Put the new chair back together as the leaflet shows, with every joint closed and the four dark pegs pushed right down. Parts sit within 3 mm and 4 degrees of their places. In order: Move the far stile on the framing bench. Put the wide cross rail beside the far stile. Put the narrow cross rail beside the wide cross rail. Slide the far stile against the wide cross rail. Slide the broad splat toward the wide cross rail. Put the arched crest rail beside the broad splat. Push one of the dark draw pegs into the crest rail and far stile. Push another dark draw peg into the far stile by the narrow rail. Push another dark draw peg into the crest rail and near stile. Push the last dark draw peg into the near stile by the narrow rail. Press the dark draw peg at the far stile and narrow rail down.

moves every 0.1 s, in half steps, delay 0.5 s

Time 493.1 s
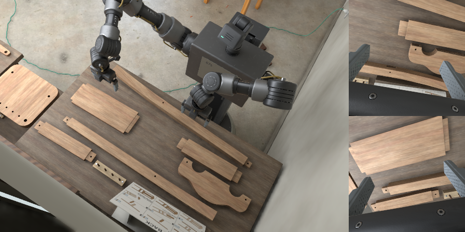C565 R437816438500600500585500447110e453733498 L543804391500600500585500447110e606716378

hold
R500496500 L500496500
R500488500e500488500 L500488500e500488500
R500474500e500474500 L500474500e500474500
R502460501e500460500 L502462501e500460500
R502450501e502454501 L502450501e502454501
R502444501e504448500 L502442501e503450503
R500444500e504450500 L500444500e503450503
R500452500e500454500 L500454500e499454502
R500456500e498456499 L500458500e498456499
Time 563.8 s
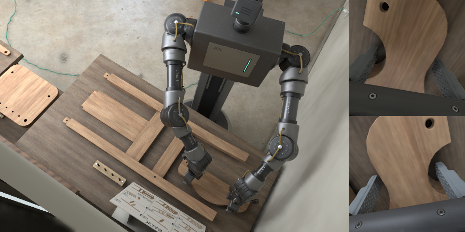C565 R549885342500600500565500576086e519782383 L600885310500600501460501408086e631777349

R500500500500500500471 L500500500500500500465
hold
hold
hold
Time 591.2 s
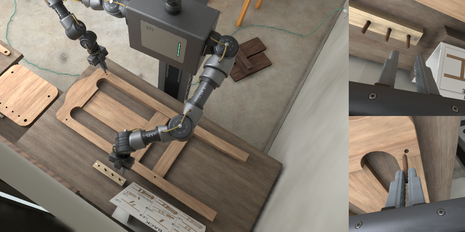C565 R423864489528594481556500583007e362760533 L458859339486594468591500459026e525775366

R499538502 L494534489499500502474
R500540500 L496516494
R500532500
hold
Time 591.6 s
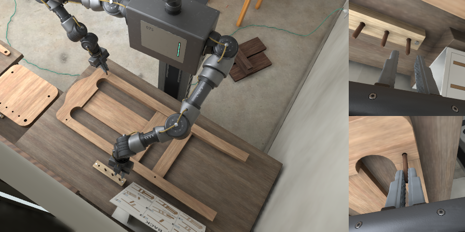C565 R425869489529594481556499583007e362764529 L457870335487594469591499459026e520781372

hold
L500500500
hold
hold
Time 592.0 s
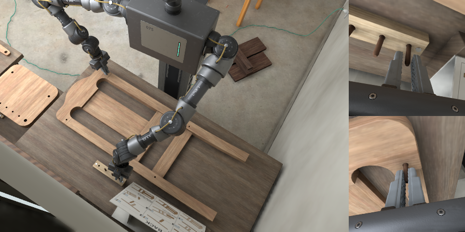C565 R425876489529594481556500583007e361769525 L456876333486594469591500459008e518784375

R500500500500500500500
hold
hold
hold
hold
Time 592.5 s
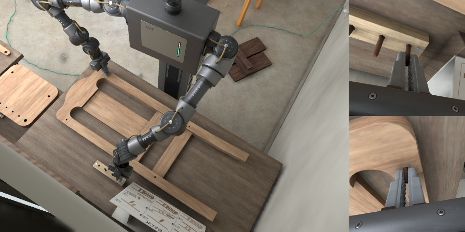C565 R425876489529594481556500583007e361769526 L456876333486594469591500459007e518784375

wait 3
R500500500500500500519 L500476500
L502450501
L508432506502502501500
R502496501 L520432515502508501500
R502476501501500503500 L539452530500520500500
R500452496 L556474547500534500500
R503432473500504500500 L571494558501540498500e602496458
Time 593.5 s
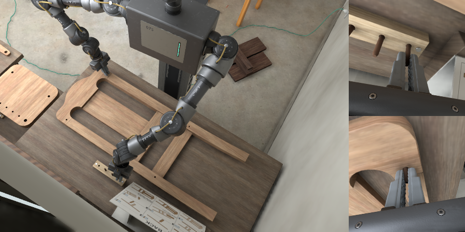C565 R425876489529594481556500583016e361769526 L456873333486594468591500459007e520782372

R507430444500508500500 L575500562503542499500e599496465
R510450413500514500500 L575504564503544499500e598498471
R510478393500516500500 L573506563503544499500e595500479
R511494380500518500500 L574506561500542500500e592500484
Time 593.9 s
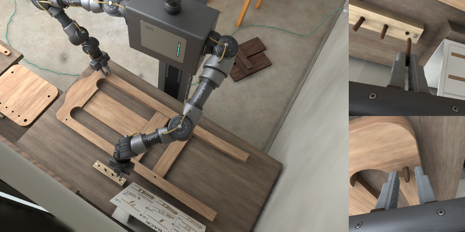C565 R425874489529594481556500583026e361766528 L460862337483594469587500451007e533777363

R512496379500518500500 L575504562500542500500
R514496379500518500500 L576504565501542498500
R513496381502520501500 L576502566503544499500
R513496381502520501500e514502364 L576504565503544499500
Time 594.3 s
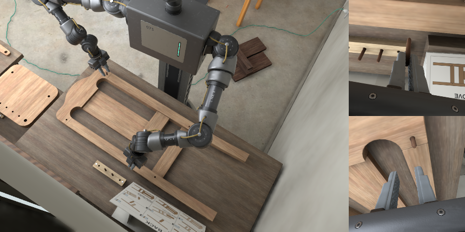C565 R426862477527594479561500579026e359766520 L474861349475594476570500429007e552777357

R513496381500520500500e521496374 L575504564502542501500
R513496381500518500500e526492382 L575502564500542500500
R513496383500518500500e533492392 L575502564500542500500
R511494380499518502500 L576502565500544500500
